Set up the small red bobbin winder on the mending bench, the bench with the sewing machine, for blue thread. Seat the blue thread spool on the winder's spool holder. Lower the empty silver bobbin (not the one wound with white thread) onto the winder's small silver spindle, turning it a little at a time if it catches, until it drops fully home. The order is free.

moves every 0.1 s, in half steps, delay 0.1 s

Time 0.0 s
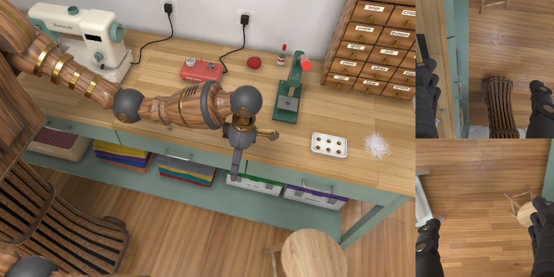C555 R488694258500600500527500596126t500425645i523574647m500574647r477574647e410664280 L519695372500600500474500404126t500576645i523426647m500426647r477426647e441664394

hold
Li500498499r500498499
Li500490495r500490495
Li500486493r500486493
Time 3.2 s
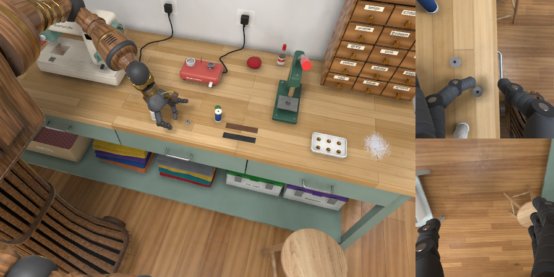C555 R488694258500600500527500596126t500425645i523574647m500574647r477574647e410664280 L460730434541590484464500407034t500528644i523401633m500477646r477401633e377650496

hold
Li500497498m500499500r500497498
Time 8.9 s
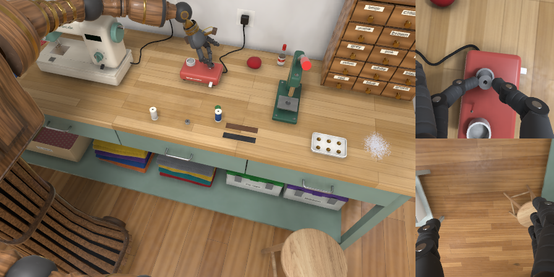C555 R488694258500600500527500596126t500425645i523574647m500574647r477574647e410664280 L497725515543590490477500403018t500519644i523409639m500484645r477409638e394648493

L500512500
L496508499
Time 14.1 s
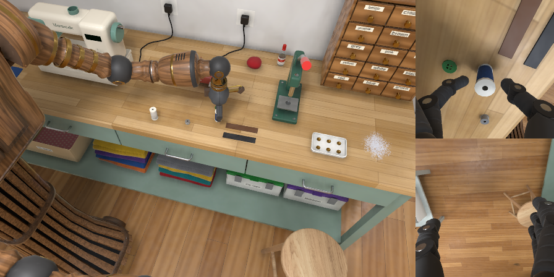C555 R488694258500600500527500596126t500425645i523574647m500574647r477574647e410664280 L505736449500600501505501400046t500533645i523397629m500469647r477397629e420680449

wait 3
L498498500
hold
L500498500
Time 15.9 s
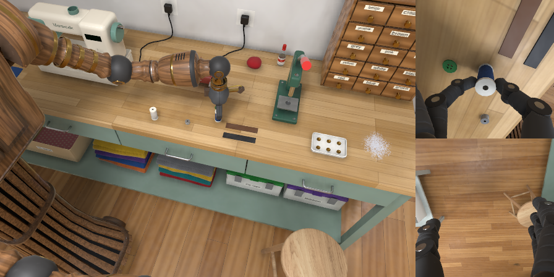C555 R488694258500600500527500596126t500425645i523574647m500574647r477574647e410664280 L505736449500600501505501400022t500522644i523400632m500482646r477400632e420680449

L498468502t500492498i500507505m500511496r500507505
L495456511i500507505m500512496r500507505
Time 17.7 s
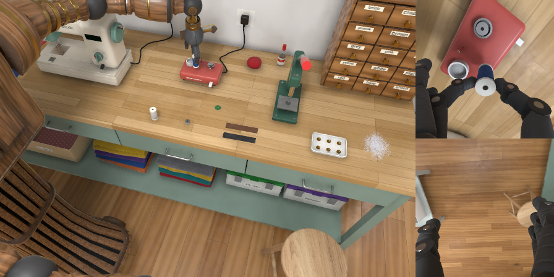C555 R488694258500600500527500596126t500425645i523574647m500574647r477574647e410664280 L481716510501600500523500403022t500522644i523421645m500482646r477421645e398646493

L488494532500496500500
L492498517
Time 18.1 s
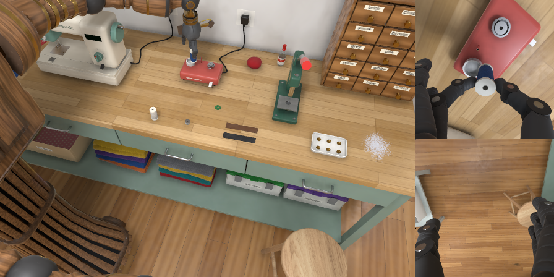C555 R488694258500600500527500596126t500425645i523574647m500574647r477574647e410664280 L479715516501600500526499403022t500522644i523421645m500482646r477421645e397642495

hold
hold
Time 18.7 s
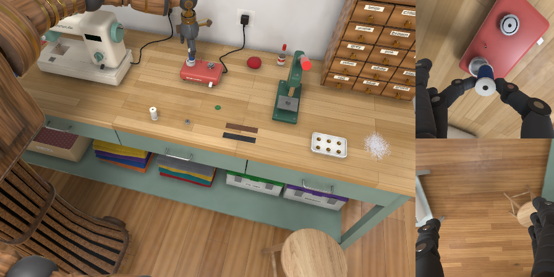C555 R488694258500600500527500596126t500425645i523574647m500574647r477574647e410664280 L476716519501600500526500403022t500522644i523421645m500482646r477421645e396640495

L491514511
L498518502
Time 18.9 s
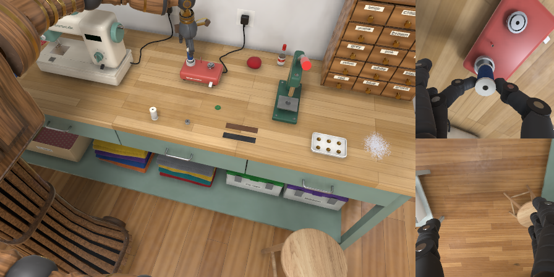C555 R488694258500600500527500596126t500425645i523574647m500574647r477574647e410664280 L475717521501600500526499403022t500522644i523421645m500482646r477421645e395639496

L502518498
L500518498
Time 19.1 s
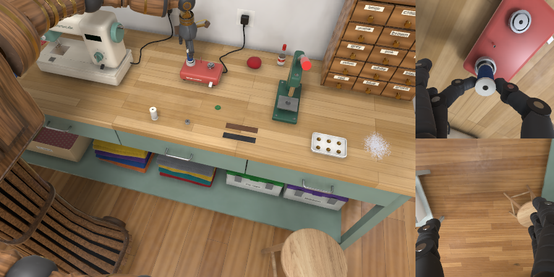C555 R488694258500600500527500596126t500425645i523574647m500574647r477574647e410664280 L475719521501600499526499403022t500522644i523421645m500482646r477421645e395641495

L498516500
L500512502
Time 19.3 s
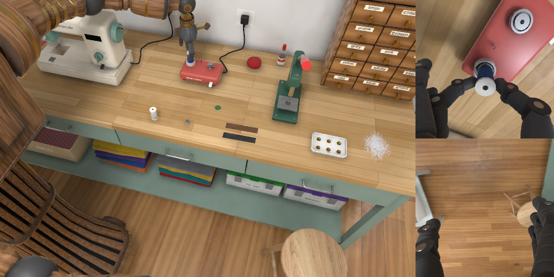C555 R488694258500600500527500596126t500425645i523574647m500574647r477574647e410664280 L475722521500600500526499403022t500522644i523421645m500482646r477421645e395643495

L500508500
L500506500
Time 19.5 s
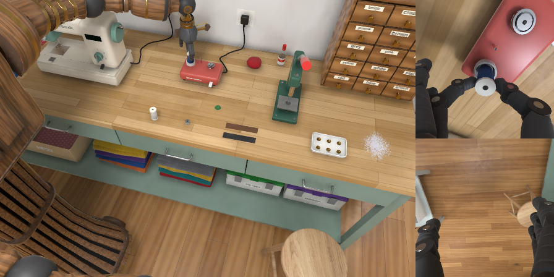C555 R488694258500600500527500596126t500425645i523574647m500574647r477574647e410664280 L475723521501600499526499403022t500522644i523421645m500482646r477421645e396645494

hold
hold
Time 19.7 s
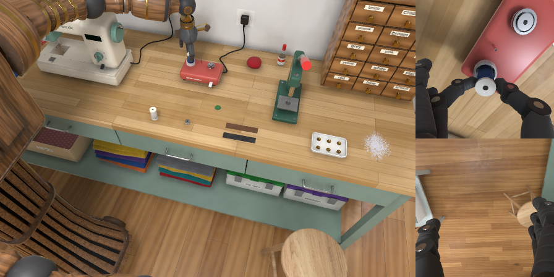C555 R488694258500600500527500596126t500425645i523574647m500574647r477574647e410664280 L475723521501600500526499403022t500522644i523421645m500482646r477421645e396646494

L498500500
hold
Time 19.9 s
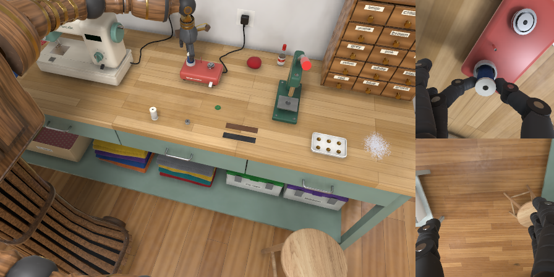C555 R488694258500600500527500596126t500425645i523574647m500574647r477574647e410664280 L475723521501600500526500403022t500522644i523421645m500482646r477421645e396646493

Lt500494498m500509497r500501500
Lt500498499m500503499r500501500
Lt500501500m500499500r500499500
Lt500502500m500498500r500499500
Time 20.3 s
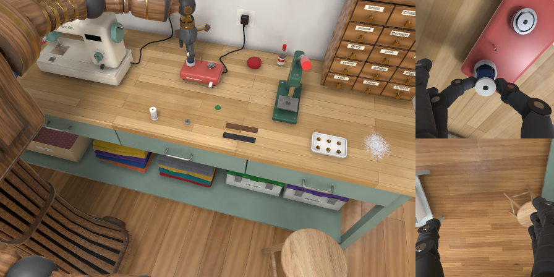C555 R488694258500600500527500596126t500425645i523574647m500574647r477574647e410664280 L475723521501600500526500403024t500523644i523421645m500481646r477421645e396645494

Lt500503500m500497500
Lt500504500m500496500
Lt500508500i500489494m500491500r500489494
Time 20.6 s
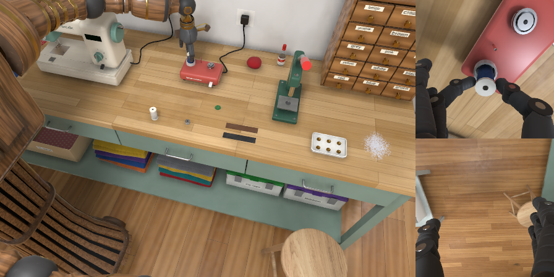C555 R488694258500600500527500596126t500425645i523574647m500574647r477574647e410664280 L475723521501600500526500403027t500524644i523421645m500479646r477421645e396645494

Lt500506500i500486492r500483490
Li500487492r500483489
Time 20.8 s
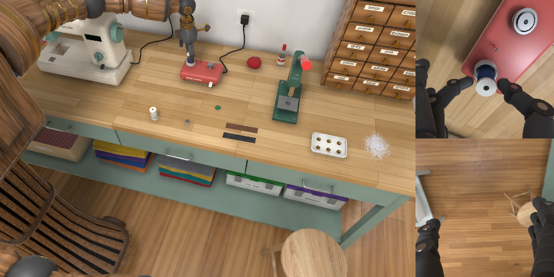C555 R488694258500600500527500596126t500425645i523574647m500574647r477574647e410664280 L475723521501600500526500403036t500528645i523415642m500474646r477415642e396645494

Lt500502500i500490493m500497500r500487490
L500498500i500491493r500493494
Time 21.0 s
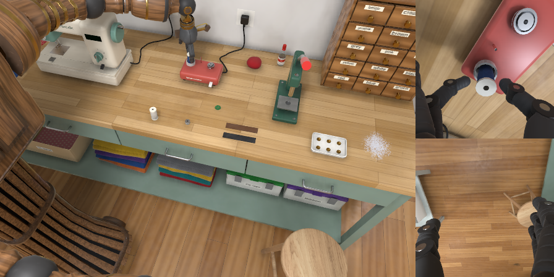C555 R488694258500600500527500596126t500425645i523574647m500574647r477574647e410664280 L475723521501600500526500403041t500530645i523407637m500471646r477405635e396645494

L504488499i500493494r500495496
L508474501i500495495r500497497
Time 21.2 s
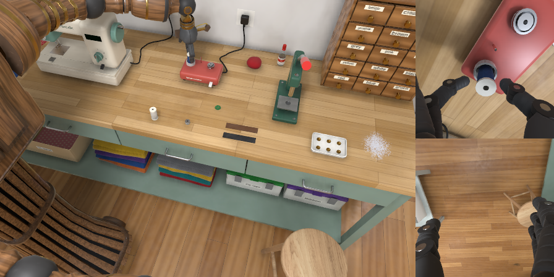C555 R488694258500600500527500596126t500425645i523574647m500574647r477574647e410664280 L475723521501600500526500403043t500531645i523401633m500470646r477400631e396645494

L516462500
L525456492502500500500i500497498
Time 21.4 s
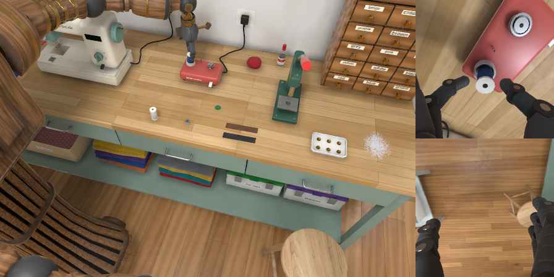C555 R488694258500600500527500596126t500425645i523574647m500574647r477574647e410664280 L477720521501600500526500403043t500531645i523401633m500470646r477399630e396644494

L539460474503500492500i500498498
L549470457505500481500i500496496r500498498
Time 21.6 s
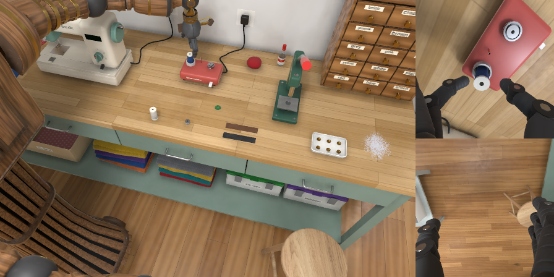C555 R488694258500600500527500596126t500425645i523574647m500574647r477574647e410664280 L480715520502600501526500403043t500531645i523400632m500470646r477402633e398644493

L547480449507500477500
L543488448505500477500i500498498r500498498
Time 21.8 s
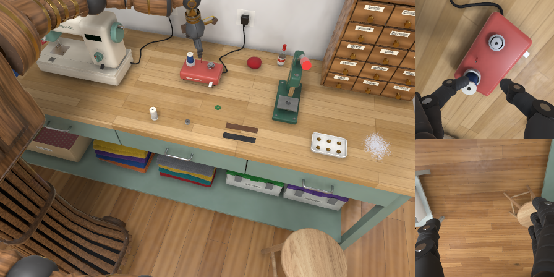C555 R488694258500600500527500596126t500425645i523574647m500574647r477574647e410664280 L486712515510599503526501403043t500531645i523399630m500470646r477402633e398642494

L540490450505500477500
L536492457503500479500r500498498
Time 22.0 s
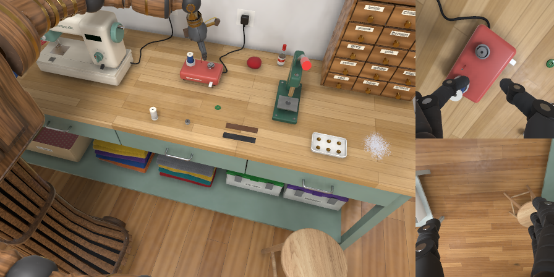C555 R488694258500600500527500596126t500425645i523574647m500574647r477574647e410664280 L491711509518598505526501403043t500531645i523398629m500470646r477403634e396641495

L531494463504500483500
L526494470502500486500r500496497
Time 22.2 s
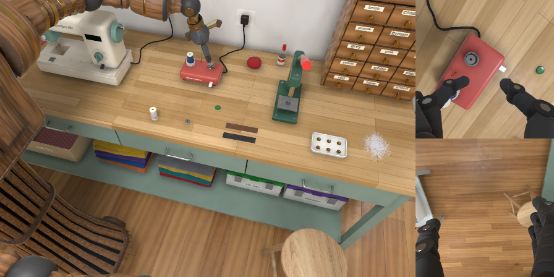C555 R488694258500600500527500596126t500425645i523574647m500574647r477574647e410664280 L495710504525597507526500403043t500531645i523398629m500470646r477404635e396640496

L516496484501500492500
Lr500495496
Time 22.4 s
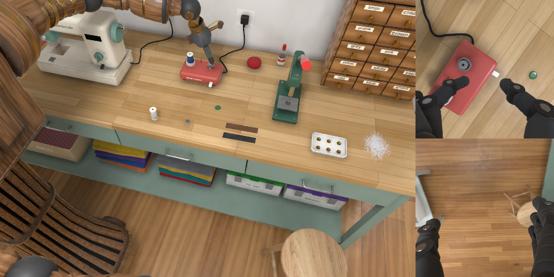C555 R488694258500600500527500596126t500425645i523574647m500574647r477574647e410664280 L498710502529595508526500403043t500531645i523398629m500470646r477403635e396640495

Lr500496496
Lr500496497
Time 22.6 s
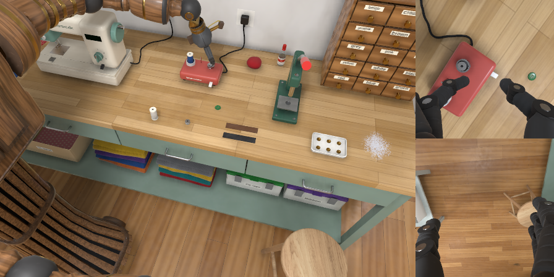C555 R488694258500600500527500596126t500425645i523574647m500574647r477574647e410664280 L498710501530595508526500403043t500531645i523398629m500470646r477400632e396641495

hold
hold
hold
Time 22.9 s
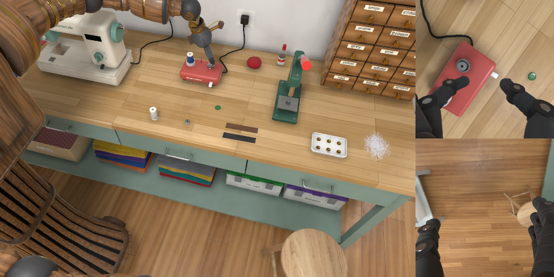C555 R488694258500600500527500596126t500425645i523574647m500574647r477574647e410664280 L498710502530595508526500403043t500531645i523398629m500470646r477399631e396641495

hold
hold
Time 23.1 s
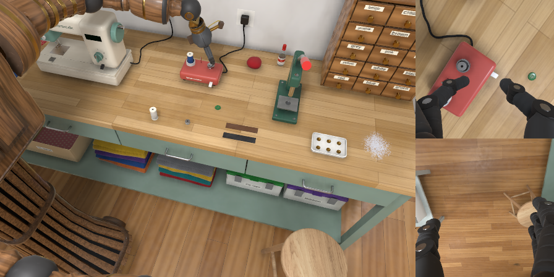C555 R488694258500600500527500596126t500425645i523574647m500574647r477574647e410664280 L498710502530595508526500403043t500531645i523398629m500470646r477398629e396641495

hold
hold
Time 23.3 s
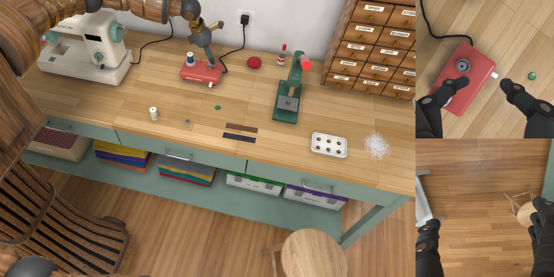C555 R488694258500600500527500596126t500425645i523574647m500574647r477574647e410664280 L498710502530595508526500403043t500531645i523398629m500470646r477397629e396641495

hold
hold
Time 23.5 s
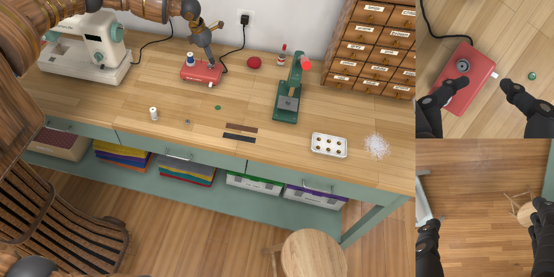C555 R488694258500600500527500596126t500425645i523574647m500574647r477574647e410664280 L498710502530595508526500403043t500531645i523398629m500470646r477397629e396641495

hold
hold
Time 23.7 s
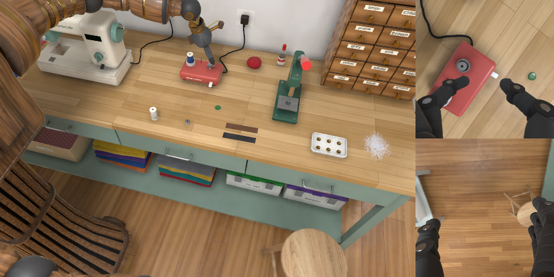C555 R488694258500600500527500596126t500425645i523574647m500574647r477574647e410664280 L498710502530595508526500403043t500531645i523398629m500470646r477397629e396641495

done
